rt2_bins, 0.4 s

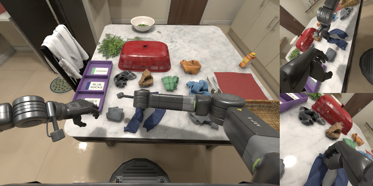R 468 -10 23, 0 0 -100, 98 -19 0, 0, tips 16 46 121, 21 59 125, 4 56 124, -12 54 122, -28 56 109. L 302 219 145, 0 -1 -100, -71 70 0, 39, tips 15 -19 124, 21 -74 125, 4 -74 125, -13 -75 122, -28 -76 109. Base. Head 0 52. Camera 77 2 643, 60 0 -80, 0 -100 0

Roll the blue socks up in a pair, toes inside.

0 119 128 156 126 130 132 255 128 129 128 128 127 127 128 126 128 128 127 128 128 127 128 128 128 128 128 128 128 149 128 128 128 128 128 128 128 128 128 128 128 128 128 128 128 128 128 128 128 128
